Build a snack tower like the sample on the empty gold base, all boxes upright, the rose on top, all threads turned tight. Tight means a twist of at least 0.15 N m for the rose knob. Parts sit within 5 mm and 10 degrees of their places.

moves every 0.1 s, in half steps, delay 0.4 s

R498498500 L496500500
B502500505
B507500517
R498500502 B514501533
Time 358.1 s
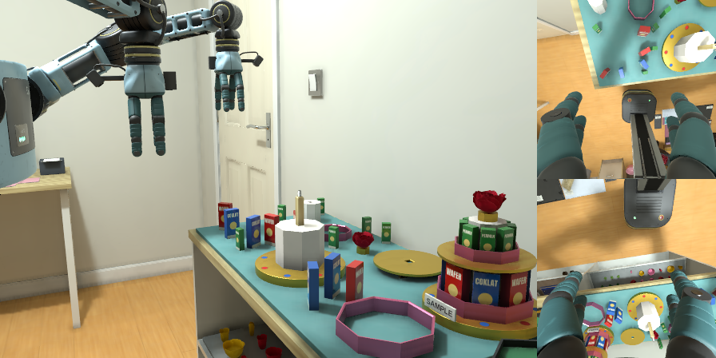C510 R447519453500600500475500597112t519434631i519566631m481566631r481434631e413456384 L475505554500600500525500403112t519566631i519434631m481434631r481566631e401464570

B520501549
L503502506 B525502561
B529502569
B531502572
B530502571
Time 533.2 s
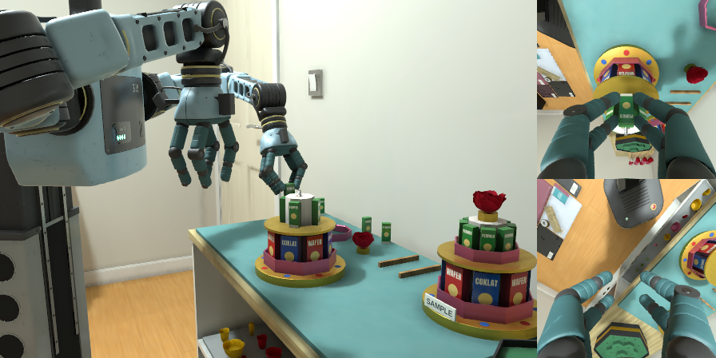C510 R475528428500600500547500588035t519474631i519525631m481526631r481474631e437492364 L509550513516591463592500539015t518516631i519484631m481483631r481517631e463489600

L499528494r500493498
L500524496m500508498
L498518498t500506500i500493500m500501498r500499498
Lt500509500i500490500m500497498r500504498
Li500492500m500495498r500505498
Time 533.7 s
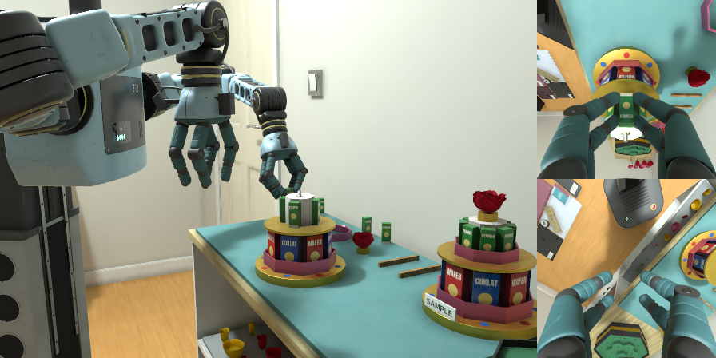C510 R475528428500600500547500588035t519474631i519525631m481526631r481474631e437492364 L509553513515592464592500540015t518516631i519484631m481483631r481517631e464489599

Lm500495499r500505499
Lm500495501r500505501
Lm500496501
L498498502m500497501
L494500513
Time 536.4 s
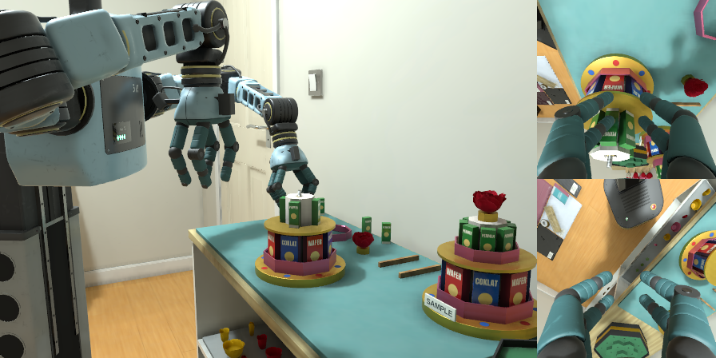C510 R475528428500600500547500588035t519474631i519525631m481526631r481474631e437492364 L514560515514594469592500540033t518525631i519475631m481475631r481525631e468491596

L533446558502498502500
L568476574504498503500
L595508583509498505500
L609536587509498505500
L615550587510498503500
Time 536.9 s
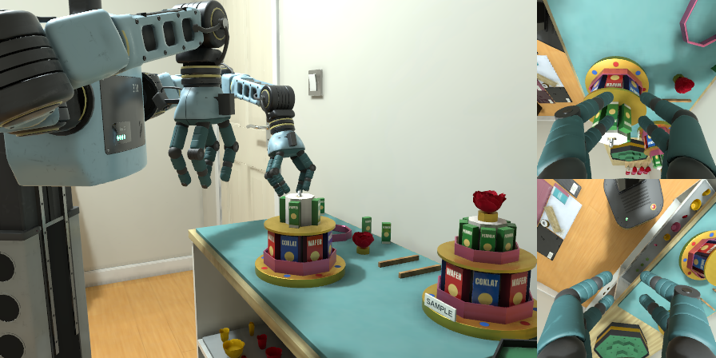C510 R474528428500600500547500588035t519474631i519525631m481526631r481474631e437492364 L514551521515594468592499540033t518525631i519475631m481475631r481525631e463489600

L617558586510498503500e553510457
L617560584510498503500e558512449
L617562584510498503500e565520438
L615562581512498501500e570528427
L604560572
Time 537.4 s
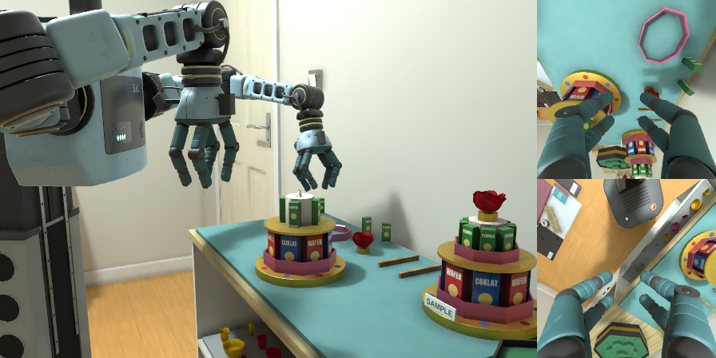C510 R475528428500600500547500588035t519474631i519525631m481526631r481474631e437492364 L536556539511596473591501541033t518525631i519475631m481475631r481525631e467491597

L588556562510498499500
L564548545
L542540531
L522526515
hold
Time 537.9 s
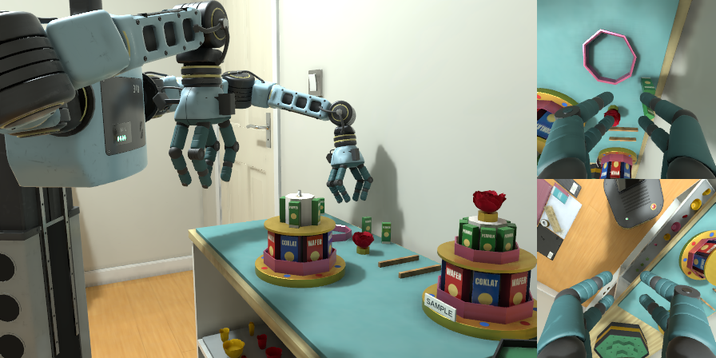C510 R475528428500600500547500588035t519474631i519525631m481526631r481474631e437492364 L557568555508597478591501542033t518525631i519475631m481475631r481525631e480496584

L502504502
L500500500502500500500
hold
hold
hold
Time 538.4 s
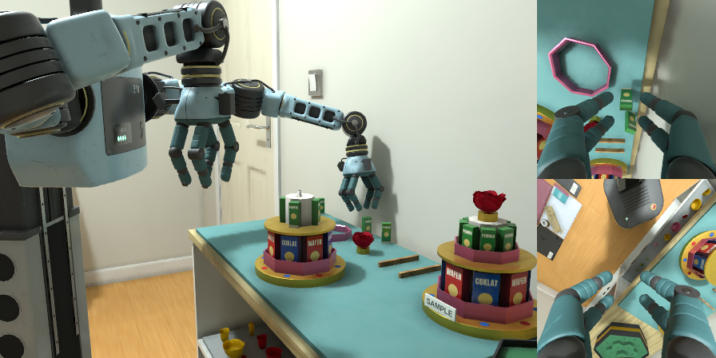C510 R475528428500600500547500588035t519474631i519525631m481526631r481474631e437492364 L563573559509598480591500542033t518525631i519475631m481475631r481525631e484501577

hold
L494512499500502500500
L494524499500504498500
L494536499
L496540499i500501500
L496534499t500497499i500506498m500505499r500495499
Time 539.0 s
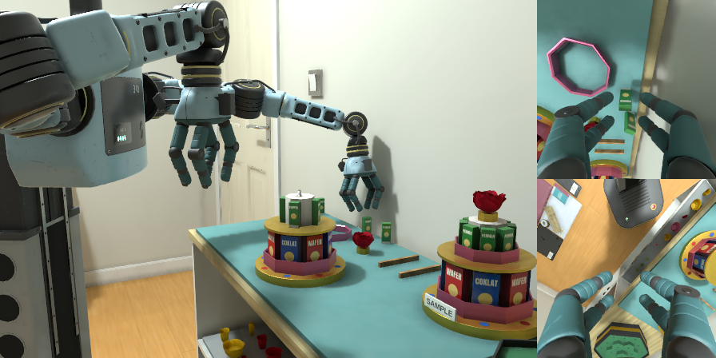C510 R475528428500600500547500588035t519474631i519525631m481526631r481474631e437492364 L563574559509598481591500542033t518525631i519475631m481475631r481525631e484501577

L496526499t500496500i500505500m500504500r500496500
L496514499t500496500i500505500m500504500r500496500
Lt500496501i500504501m500503501r500497501
Lt500496500i500504500m500504500r500496500
Lt500496500m500504500r500496500
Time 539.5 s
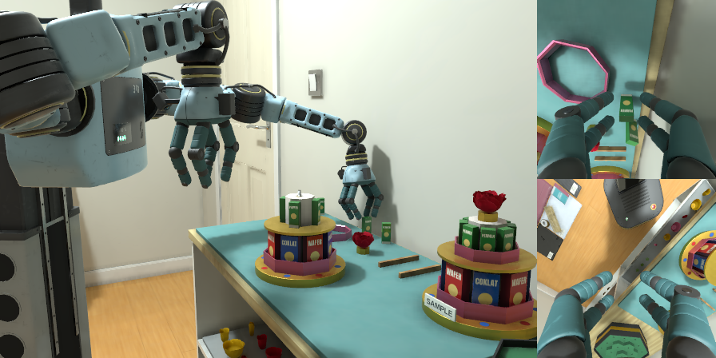C510 R475528428500600500547500588035t519474631i519525631m481526631r481474631e437492364 L563580559509598481592500540032t518524631i519477631m481476631r481524631e484504576

L498498500i500504499m500503499r500497499
Lt500495498i500509497m500508497r500492497
Lt500493497i500513495m500513495r500487495
Lt500493497i500512495m500514495r500486495
L498490500
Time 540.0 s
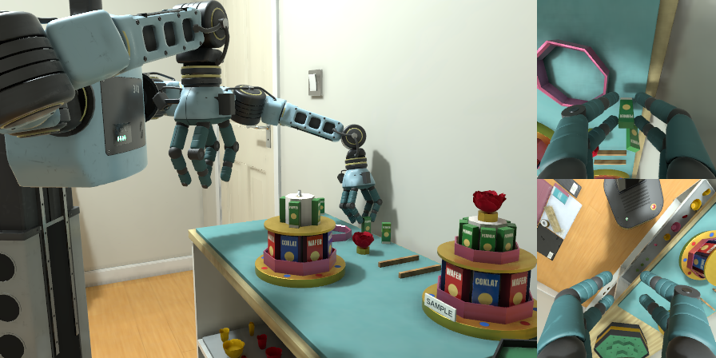C510 R475528428500600500547500588035t519474631i519525631m481526631r481474631e437492364 L563582559509598481592500540019t518518631i519483631m481481631r481518631e484505576

L496478497500502500500t500499500i500503499m500512496r500488496
L485460480500518500500t500506503i500488505m500501501r500500501
L473444457500536500500
L459430432500558500500r500499501
L449426416500572500500
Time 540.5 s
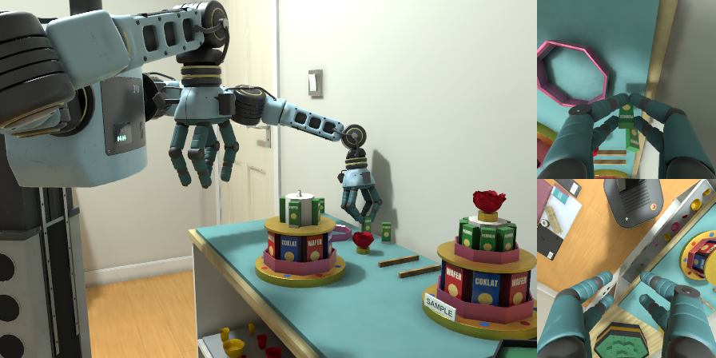C510 R475528428500600500547500588035t519474631i519525631m481526631r481474631e437492364 L563582559509598481592500540000t518510628i519496626m481483630r481516630e485505575

L444424404500582500500m500503500r500497500
L441426400500586502500
L439428399500588502500r500496499
L439428397500590502500
L439430397500590500500m500504499r500496499e514466466
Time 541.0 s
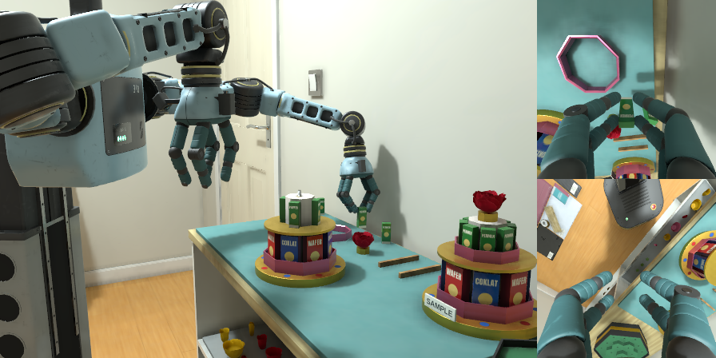C510 R475528428500600500547500588035t519474631i519525631m481526631r481474631e437492364 L558571550504598479599499516015t518516631i519485631m481482631r481518632e483499579

L439430395498590502500r500496499
L439434393498588502500r500495498
L439440393498586502500m500505498
L442456402500578502500
L449474416500566500500r500495498
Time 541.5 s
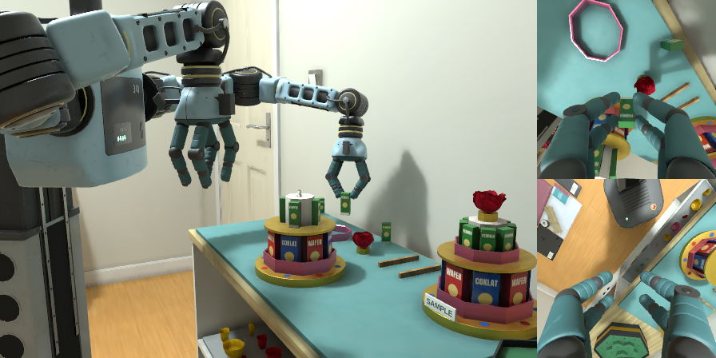C510 R475528428500600500547500588035t519474631i519525631m481526631r481474631e437492364 L547557530492598481590499457015t518516631i519484631m481482632r481518632e484492576

L462498440500546500500m500505498
L475516461498528500500
L486518482498514500500m500506498r500494498
L493512493
hold
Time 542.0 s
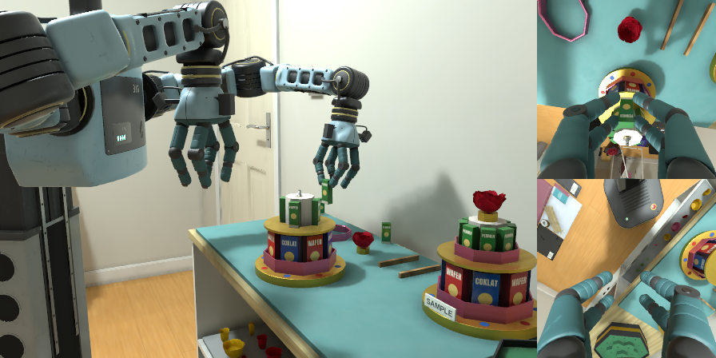C510 R475528428500600500547500588035t519474631i519525631m481526631r481474631e437492364 L534546508482598490549500413015t518516631i519484631m481483632r481517631e488487565

hold
Lm500507498
Lr500493498
L498504500500500502500m500507497
L498516496500502504500
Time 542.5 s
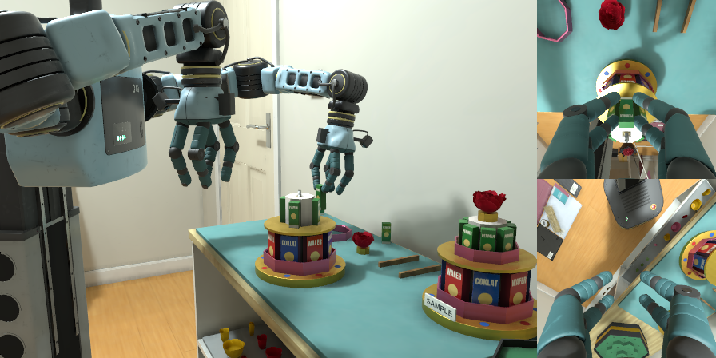C510 R475528428500600500547500588035t519474631i519525631m481526631r481474631e437492364 L532549504481598491541499409015t518516631i519484631m481483631r481517631e489488564

L497524494m500507497
L495528495
L496524499m500508498
L496520500r500492498
L496512500t500509501i500491500m500498499r500502499
L498506500t500509500m500496498r500504498
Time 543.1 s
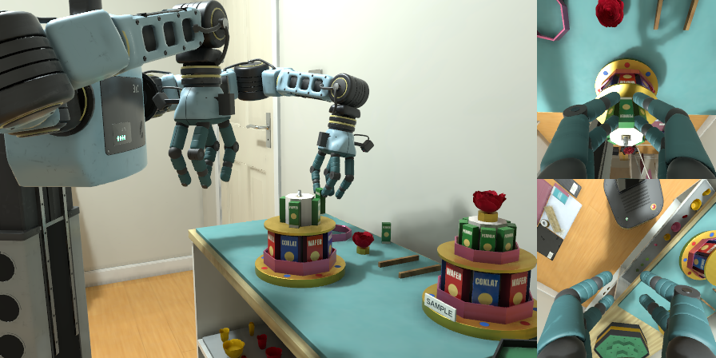C510 R475528428500600500547500588035t519474631i519525631m481526631r481474631e437492364 L532552503479597491540500408015t518516631i519484631m481483631r481517631e489490562

L498502500500500500500m500495498r500505498
Lm500495500r500505500
Lm500495501r500504501
Lr500503501
L504500503m500498501
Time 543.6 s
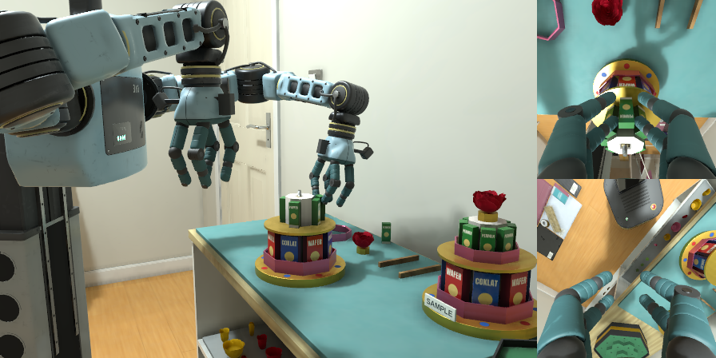C510 R475528428500600500547500588035t519474631i519525631m481526631r481474631e437492364 L532555503479597491540500408030t518523631i519477631m481481630r481520630e490491562

L513502508498502502500
L524506515497504506500
L531510520495504511500
L528516529494502515500
L513522539494500515500
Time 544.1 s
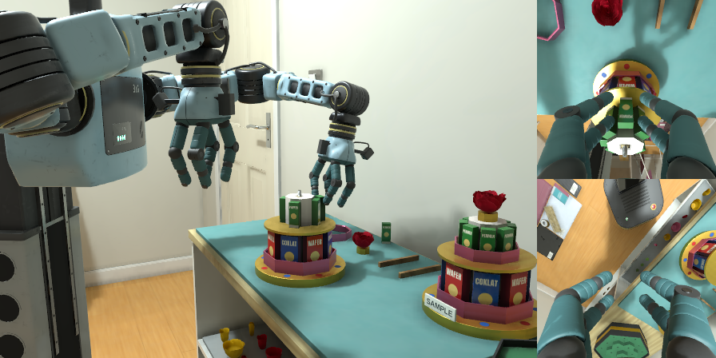C510 R475528428500600500547500588035t519474631i519525631m481526631r481474631e437492364 L532555503479597491540501408033t518525631i519475631m481475631r481524631e490491562

L495524539494500513500
L479518529
L469512514499500504500
L466506502
L469502494
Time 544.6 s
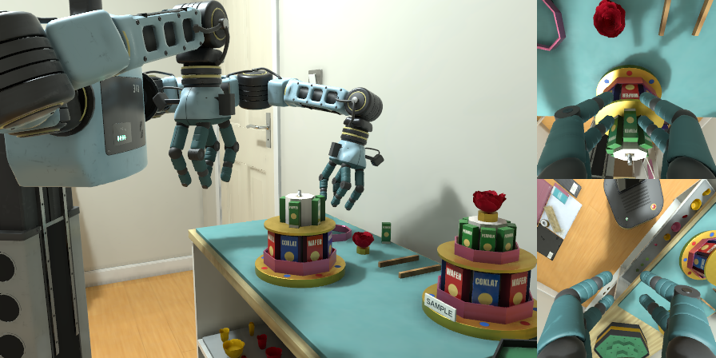C510 R475529428500600500547500588035t519474631i519525631m481526631r481474631e437492364 L537558508471595488538500408033t518525631i519475631m481475631r481524631e491495558

L473500491
L479498493
L483498496
L488498497
hold
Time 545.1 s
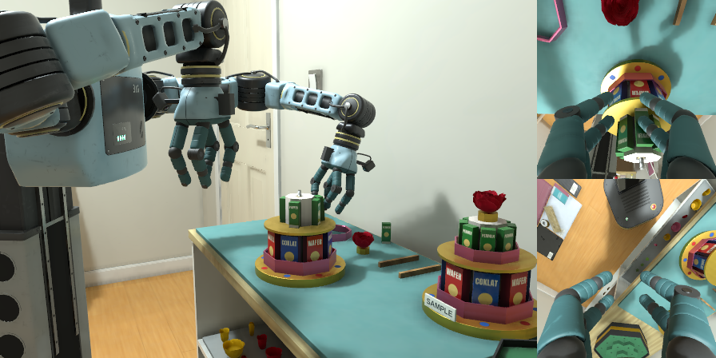C510 R475528428500600500547500588035t519474631i519525631m481526631r481474631e437492364 L532560510468594487538500408033t518525631i519475631m481475631r481524631e490496564

hold
hold
hold
L506494503
L513484508
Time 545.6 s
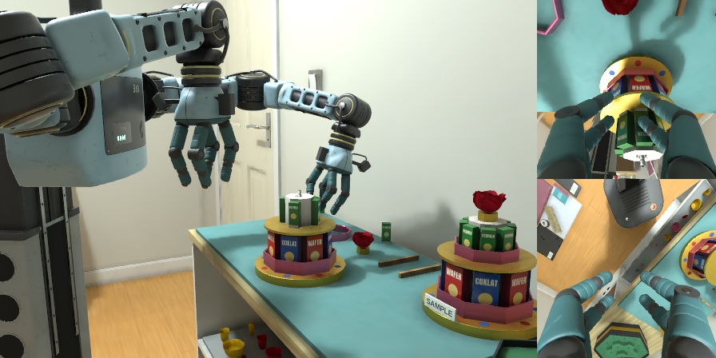C510 R475528428500600500547500588035t519474631i519525631m481526631r481474631e437492364 L529560509468594487539500408033t518525631i519475631m481475631r481524631e489496565

L524460511500500496500e503476488
L528438517501498494500e497466494
L529430539503488492500
L524438566503476492500
L520464600505462491500
L516488627507450489500
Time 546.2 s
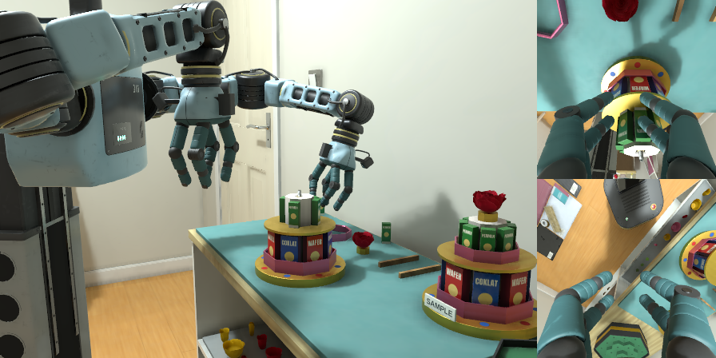C510 R475529428500600500547500588035t519474631i519525631m481526631r481474631e437492364 L532557510469594487538500408033t518525631i519475631m481475631r481524631e489495564

L514510643509442489500
L510522648509440489500
L508530648509440491500
L506534646511440491500
L506536644513438492500
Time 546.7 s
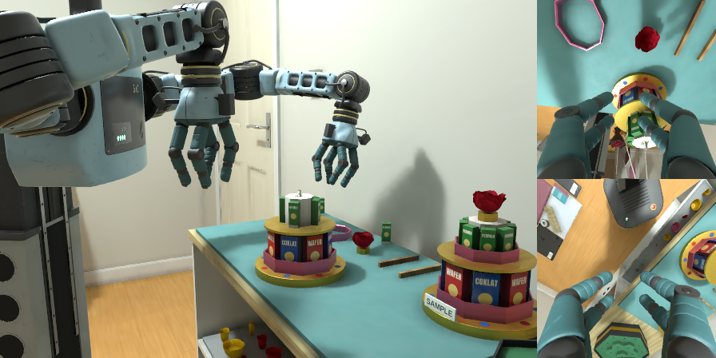C510 R475528428500600500547500588035t519474631i519525631m481526631r481474631e437492364 L537549529480597484561500421033t518525631i519475631m481475631r481524631e483489578

L506538644513438492500e456506550
L506538644513438494500e461510541
L506536644513440494500e464510535
L506538644514440496500
L508538644516440498500
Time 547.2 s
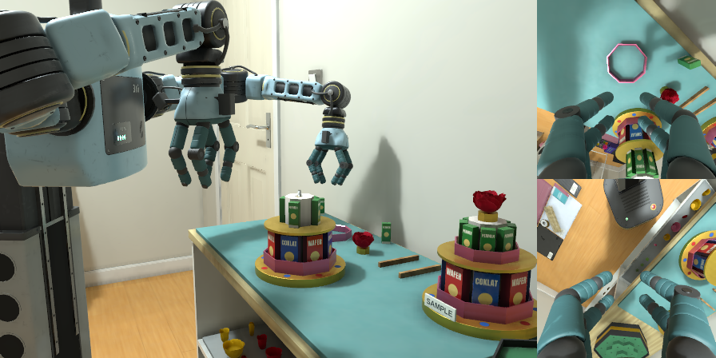C510 R475528428500600500547500588035t519474631i519525631m481526631r481474631e437492364 L539555556491598484586500450033t518525631i519475631m481475631r481524631e474492591

L508540644516438498500
L507540640516440500500
L505540626514446500500
L505536606512454501500
L504532578510468499500
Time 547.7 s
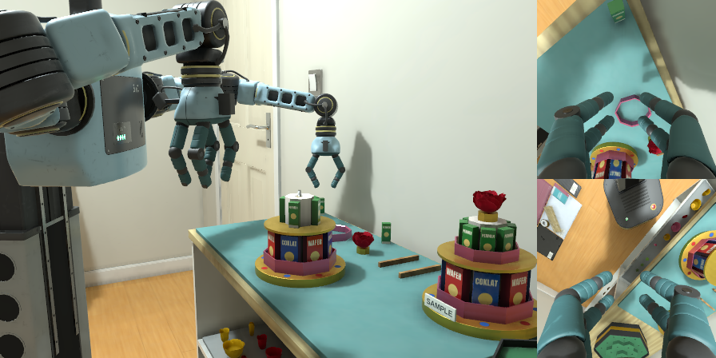C510 R475528428500600500547500588035t519474631i519525631m481526631r481474631e437492364 L541563585499600491599500490033t518525631i519475631m481475631r481524631e466494598

L503528554506482499500
L502518530
L499508512502498500500
hold
hold
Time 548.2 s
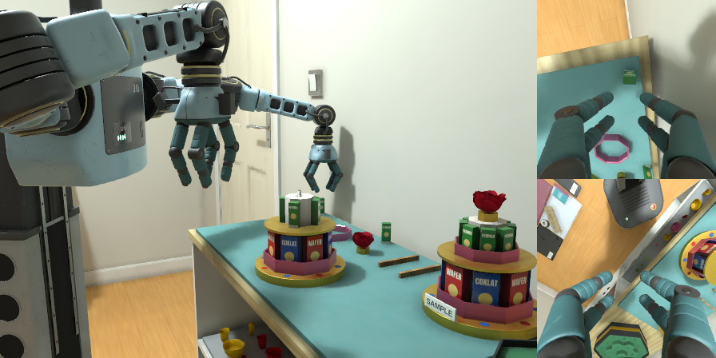C510 R475528428500600500547500588035t519474631i519525631m481526631r481474631e437492364 L542571609500600499597500524033t518525631i519475631m481475631r481524631e468499597

hold
hold
hold
L500498496
hold
hold
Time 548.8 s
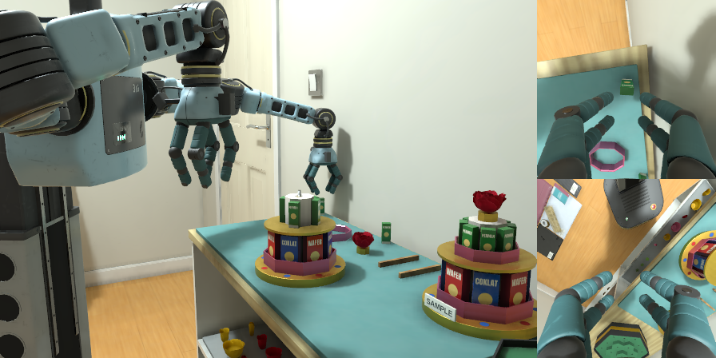C510 R475528428500600500547500588035t519474631i519525631m481526631r481474631e437492364 L542573611500600500597500525033t518525631i519475631m481475631r481524631e469499596

L498496498
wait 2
L496512499500506500500
L494526497500510500500
L494538497500510500500
L496540497i500501500
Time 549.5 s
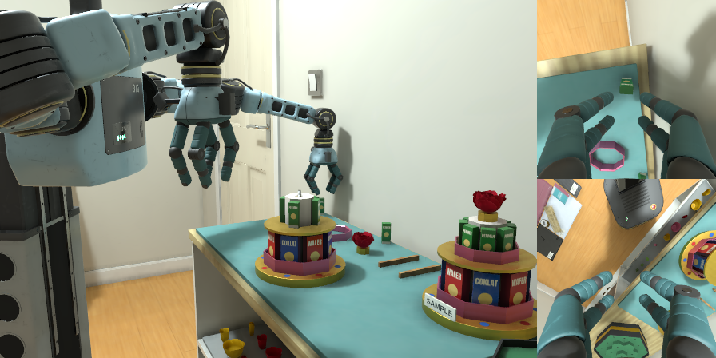C510 R475528428500600500547500588035t519474631i519525631m481526631r481474631e437492364 L542572611500600500597500525033t518525631i519475631m481475631r481524631e469499596

L496534499t500497499i500506498m500505499r500495499
L498526498t500496500i500505500m500504500r500496500
L498514498t500496500i500505500m500504500r500496500
Lt500497501i500503501m500504501r500497501
Lt500496500i500504500m500504500r500496500
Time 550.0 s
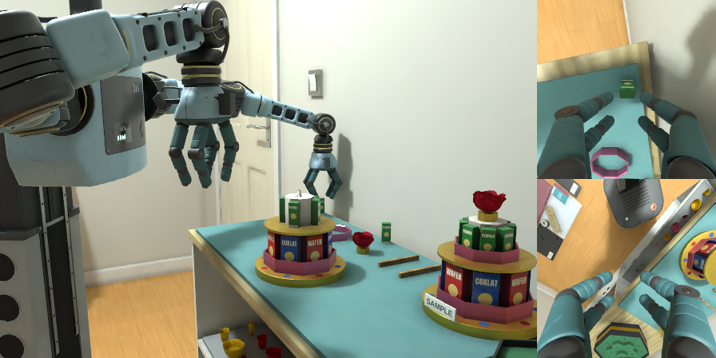C510 R475528428500600500547500588035t519474631i519525631m481526631r481474631e437492364 L542578610500600500598500520033t518525631i519476631m481475631r481524631e470502595

Lt500496500m500504500r500496500
Lt500497499i500506499m500505499r500495499
Lt500494498i500511496m500510497r500491497
Lt500491497i500515494m500513495r500487495
hold
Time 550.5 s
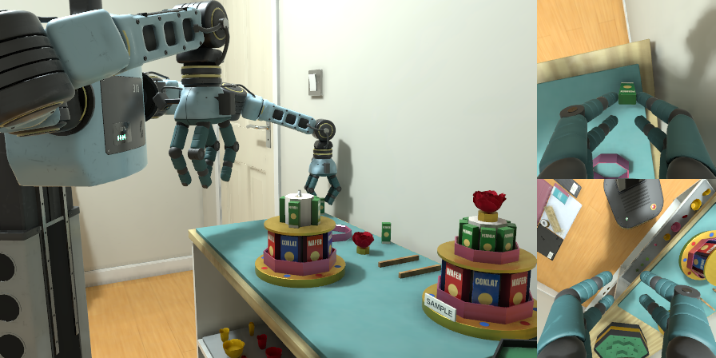C510 R475528428500600500547500588035t519474631i519525631m481526631r481474631e437492364 L542581610500600500598500520020t518519631i519482631m481481631r481518631e470503595

L498490498t500490497i500514495m500507497r500493497
L495478495500502498500t500491497m500503499r500497499
L486460471500508498500t500492498i500512496m500501500r500499500
L477446442500516500500t500493498i500511496r500500501
L465436408500526500500t500494499i500510497m500499501r500501501e456460534
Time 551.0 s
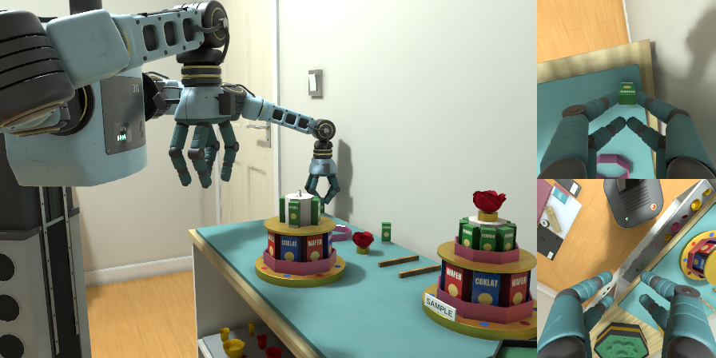C510 R475528428500600500547500588035t519474631i519525631m481526631r481474631e437492364 L542581610500600500598500520017t518517631i519484630m481493627r481507627e470503595

L455434383500536500500i500509498m500498501r500502501e457464531
L449434365500542500500t500495499i500508498m500497501r500503501e465468524
L445438360500544502500t500497499i500506498m500496501r500504501
L444438358498544502500t500498499i500505498m500495501r500505501
L444438358498544502500i500504498m500496501r500504501
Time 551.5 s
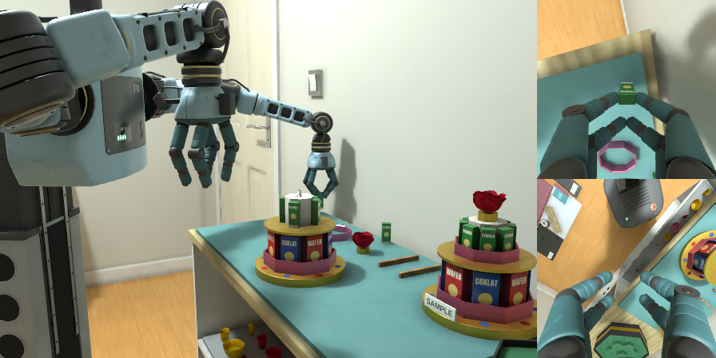C510 R475528428500600500547500588035t519474631i519525631m481526631r481474631e437492364 L539574603500600500599500513017t518517631i519484631m481493628r481508628e465498599

L446438355498546502500t500498499i500504499m500497501r500503501
L446438357498546502500t500496499i500507498m500501500r500499500
L444440358498546502500t500493498i500510497m500505499r500495499
L444440358498544500500i500511496m500506498r500494498e533468472
L444440358498544500500
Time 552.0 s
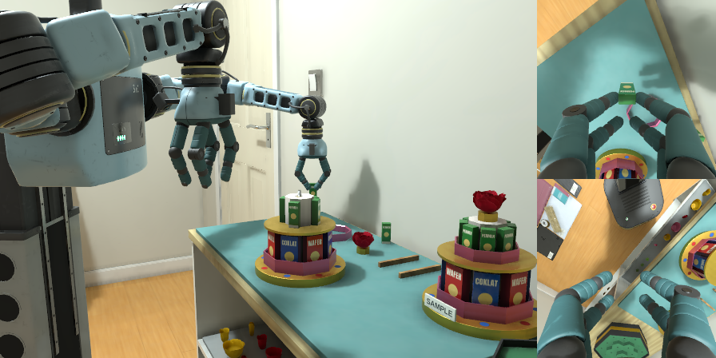C510 R475528428500600500547500588035t519474631i519525631m481526631r481474631e437492364 L530561576501600500599499484018t518518631i519483631m481488629r481513629e459493603

L444440356498544502500t500494498i500509497m500501500r500499500
L444440356498546502500t500495499i500508498m500498501r500502501
L446440355498546502500t500496499i500506498m500496501r500504501
L446440357498546502500t500497499i500505498m500496501r500504501
L444440358498544502500t500498499m500496501r500504501e556452415
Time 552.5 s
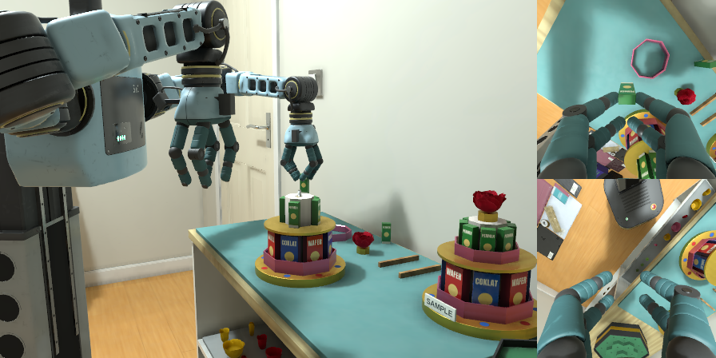C510 R475528428500600500547500588035t519474631i519525631m481526631r481474631e437492364 L519548545501600500588499452017t518517631i519484631m481492628r481508628e465487598

L444444356498544500500i500504499m500497501
L444454354498544500500t500496499i500506498m500500501r500499500
L444484358498546500500t500494498i500509497m500504499r500496499
L450518369498544502500t500493498i500511496m500506498r500494498
L462556406498540502500m500504498r500496499
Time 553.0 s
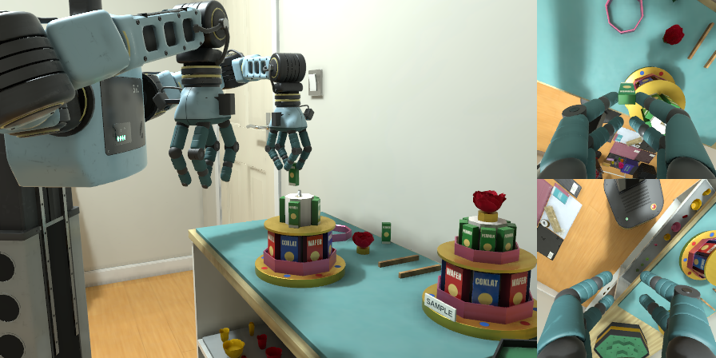C510 R475528428500600500547500588035t519474631i519525631m481526631r481474631e437492364 L510538519500600500571500429018t518518631i519483631m481488629r481512629e474480587

L477578446498532502500t500494498i500509497m500501499r500499499
L489580479498522500500t500495499i500508498m500499501r500502501e517528478
L493566495t500496499i500507498m500497501r500503501
L496540500r500503501
Lt500497499i500506498m500497501r500503501
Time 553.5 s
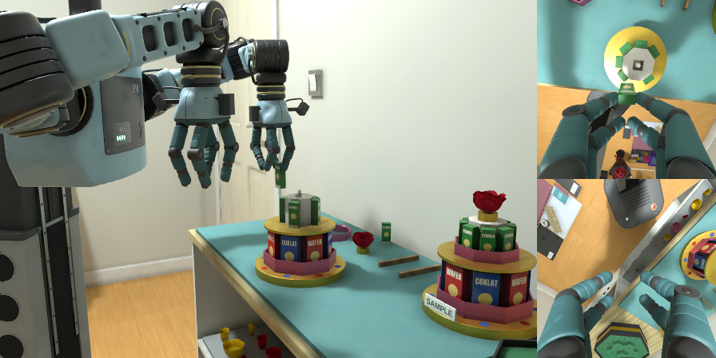C510 R475528428500600500547500588035t519474631i519525631m481526631r481474631e437492364 L501536492500600501547501412017t518517631i519484631m481491628r481508628e484476567

L498506500i500505499
Lm500498501
Li500506498
Lm500500499
Lm500501500
